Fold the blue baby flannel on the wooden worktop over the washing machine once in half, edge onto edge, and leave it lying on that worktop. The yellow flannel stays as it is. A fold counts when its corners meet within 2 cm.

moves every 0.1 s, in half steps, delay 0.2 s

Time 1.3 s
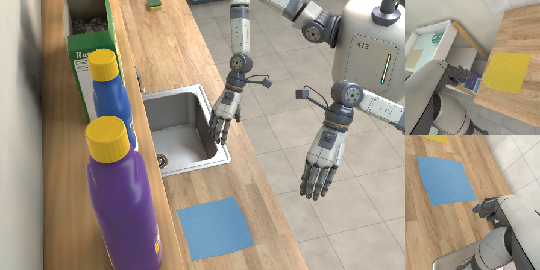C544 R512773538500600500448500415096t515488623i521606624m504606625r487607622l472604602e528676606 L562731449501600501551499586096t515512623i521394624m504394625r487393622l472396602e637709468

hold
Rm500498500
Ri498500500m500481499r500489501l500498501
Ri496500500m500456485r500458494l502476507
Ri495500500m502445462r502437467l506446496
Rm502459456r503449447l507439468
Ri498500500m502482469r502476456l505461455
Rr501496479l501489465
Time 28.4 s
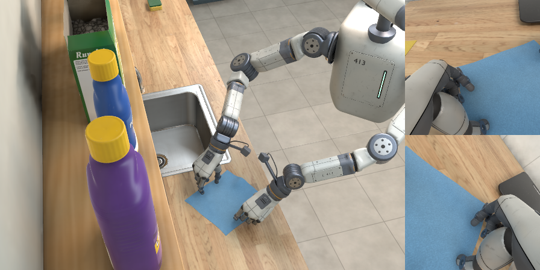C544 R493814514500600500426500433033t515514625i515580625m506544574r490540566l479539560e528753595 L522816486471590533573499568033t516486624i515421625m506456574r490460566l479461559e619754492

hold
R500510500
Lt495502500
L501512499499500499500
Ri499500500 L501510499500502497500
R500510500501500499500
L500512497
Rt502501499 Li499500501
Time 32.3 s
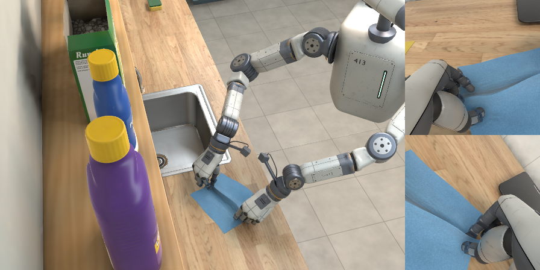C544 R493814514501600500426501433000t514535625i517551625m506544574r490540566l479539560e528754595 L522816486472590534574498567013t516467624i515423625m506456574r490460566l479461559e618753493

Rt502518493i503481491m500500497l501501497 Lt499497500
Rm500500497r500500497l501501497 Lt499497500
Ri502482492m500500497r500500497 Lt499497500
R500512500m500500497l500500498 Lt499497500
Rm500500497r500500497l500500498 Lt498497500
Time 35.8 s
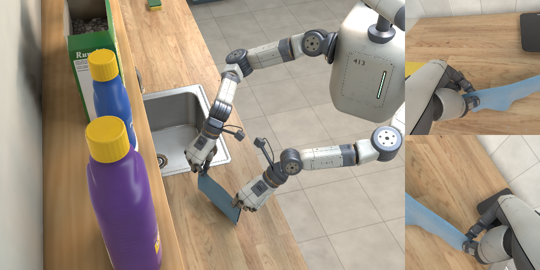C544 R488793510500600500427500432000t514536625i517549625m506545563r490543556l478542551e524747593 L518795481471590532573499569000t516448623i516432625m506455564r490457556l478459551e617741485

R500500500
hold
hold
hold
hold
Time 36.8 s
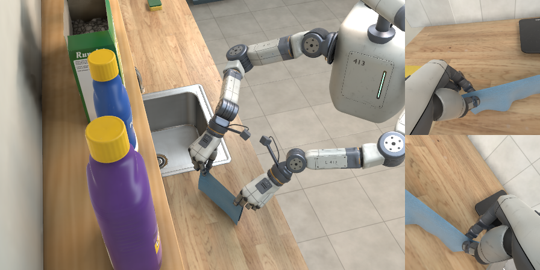C544 R491794512492599494426490433000t514536625i517549625m506545563r490543556l478542551e524745598 L521796483463590525572511568000t516448623i516432625m506455564r490457556l478459551e622744482

R539542535477500523500 L536540532479500524500t500494498i501507498
R537546533479500521500 L536544532479500524500t500495499i501506499m500500499
R536546535481500521500 L534546534480500522500e548568540
R530540532484500518500 L530540530483500517500t500496499i500505499
R526534528489500512500 L525534526488502511500
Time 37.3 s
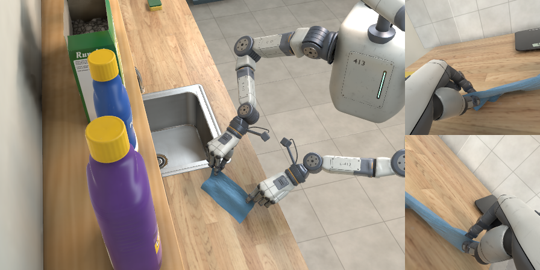C544 R501805521472592474432462437000t514536625i517549625m506545563r490543556l478542551e533747613 L530807492444583508567539564000t516449623i516433625m506454564r490457556l478459551e637763486

R520526520496500507500 L521526519
R513520512 L515518511497500503500
R506510505 L506510505
hold
R499500501
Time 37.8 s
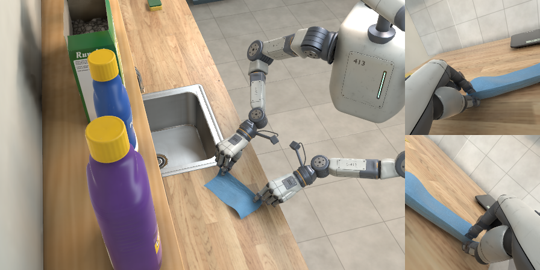C544 R506812526465588468436452440000t514536625i517549625m506545563r490543556l478542551e545756620 L536814498438579502564548560000t516449624i516433625m506454563r490457556l478459551e645772493

hold
R500500500
Rt503518493i504482492 Lt500496498m500501500r500500501l500500501
R500502500t502511496i502492496m500499503r500499502l501499502 Lt499503500m500500502r500502502l500500502
R501500501497500500500t501503499i499504500m500500506r500498506l500499503 L503496503501500499500t499518502i500502500m500501504r500502506l500501503
R509494508t501492500i498518501m500499510l501498507 L509492508t499522501i499499501m500501507r500501505l500502504
R515486516501500499500t501495500i498513500m500499508l501498506 L516486515501500499500i499499501m500501505r500501503l500501503
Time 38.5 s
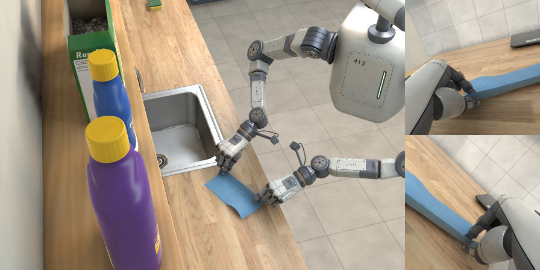C544 R507813526465588468436453440000t514536625i517549625m506545564r490542556l478542551e545756620 L536814498438579502564548560000t516450624i516434625m506455564r490458557l478459552e645773494

R520474523504500496500t501487500i499518500r500500502l500499504 L524476519504500496500t500514499i500496500r500500502
R519464527508500491500t500495500i499506500m500500502r500500502l500500502e468436517 L527464518508500491500m500500502r500500502l501500502
R513452525513500485500t500485500i500514500r500500502l500500501 L523452510513500485500t500515500i500487500m500500502r500500502
R504446520517500481500t500495500i500505500r500500502e446404497 L519446503516500482500t500504500i499495500m500500502r500500502e495458455
R498442511519500482500t500488500i500511500r500500502e467424500 L515440495517500481500t500510500i500490500m500500502r500500502l500500502
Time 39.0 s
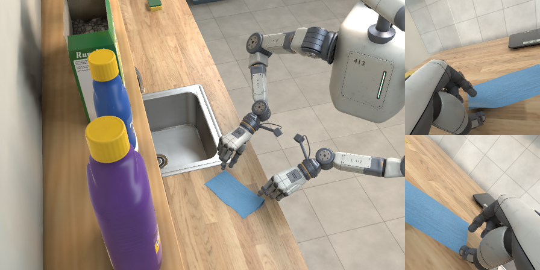C544 R510807531468590470434456439015t515526624i515569625m506543574r490541563l478539559e543748624 L541809501441581505565544562016t515475624i516432625m506456570r490459563l478460556e648771490

R492438509517500483500t500481500i500518500e493456507 L511438491516500482500t500518500i500482500m500500503r500500502
R486438509516500482500t500487501i500509501e508480515 L509438487516500482500t500513501i500491501m500500502
R481434510516500482500t500493500i500506500r500500501e508492509 L508434483516502482500t500507500i500494500
R474430509516500482500t500488499i500512499e501502499 L507430474517502481500t500512499i500489499
R475440507515500484500t500483498i500519498e494506492 L506440476516500482500t500517498i500482498
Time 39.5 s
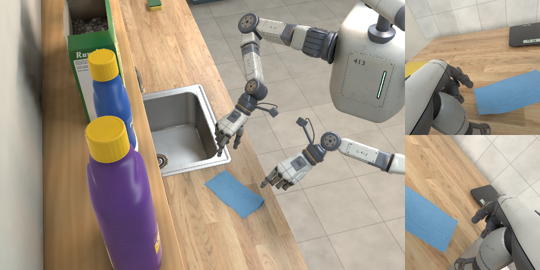C544 R510792536483597485428477434045t515506625i515588626m506543574r490541565l479539559e537732626 L545793500455588517570523567046t515495625i515411626m506456574r490460566l478460559e646759479

R482458505512500487500e489506488 L505458483513500488500
R490476502507498493500 L504478490508500494500
L501492496503500497500
Li500499500
hold
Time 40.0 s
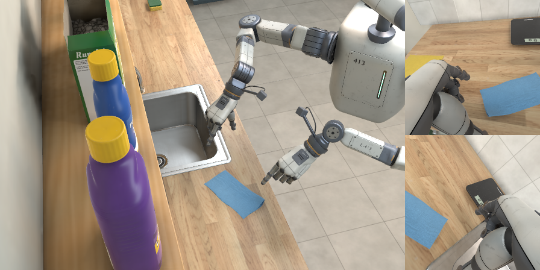C544 R505778538496600496427494432071t515488623i515605624m506543574r490541566l479539559e536732624 L547780496467590529573505568071t515512623i515395624m506456574r490460566l478460559e644748472

hold
hold
hold
hold
hold
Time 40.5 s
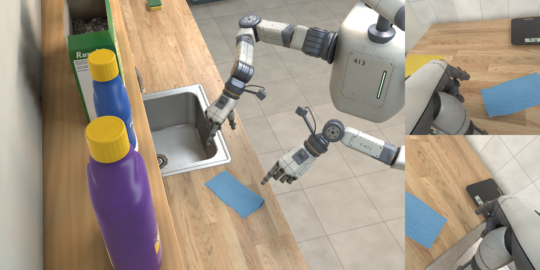C544 R505778538496600496427494432071t515488623i515606624m506543574r490541566l479539559e536732624 L547779495467590529573505568072t515512623i515395624m506456574r490460566l478460559e643747472

hold
hold
hold
hold
hold
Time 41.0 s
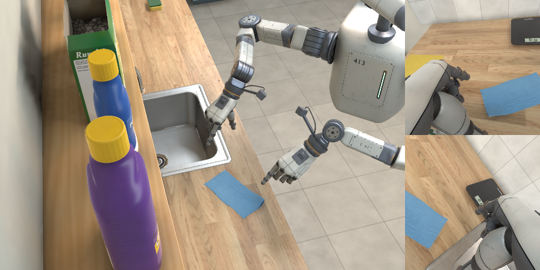C544 R505778538496600496427494432071t515488623i515606624m506543574r490541566l479539559e536732624 L547779495467590529573505568072t515512623i515395624m506456574r490460566l478460559e643747472

done
